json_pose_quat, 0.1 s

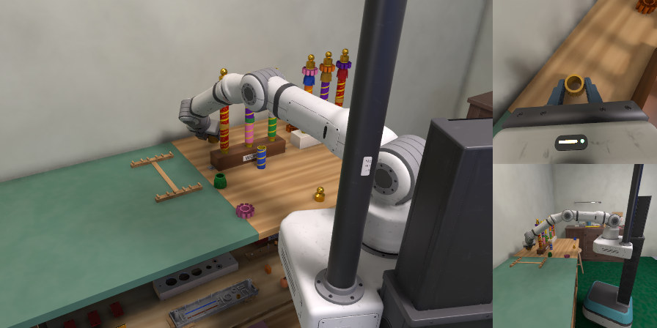R 812 315 821, 62 -35 -71, -50 -87 -1, 38. Base. Camera -639 410 1547, 85 -13 -50, -14 -99 1
{"arm": {"position": [0.812, 0.315, 0.821], "rotation": [0.097, 0.892, -0.241, 0.371], "gripper": 0.038}, "base": [0.000, 0.000, 0.000]}

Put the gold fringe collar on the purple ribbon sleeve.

{"arm": {"position": [0.811, 0.329, 0.876], "rotation": [0.095, 0.897, -0.212, 0.376], "gripper": 0.028}}
